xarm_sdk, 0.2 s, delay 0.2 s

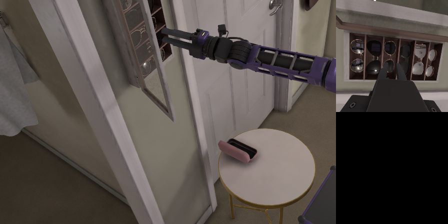R 744 263 1449, 97 20 11, -11 -1 99, 23. Camera 16 918 2083, 56 -45 -70, -74 -64 -18
arm.set_servo_cartesian([744.5, 262.9, 1448.8, 83.7, 0.9, 101.7])
arm.set_gripper_position(240)

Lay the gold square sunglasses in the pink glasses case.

arm.set_servo_cartesian([755.7, 266.1, 1448.9, 83.7, 1.0, 101.7])
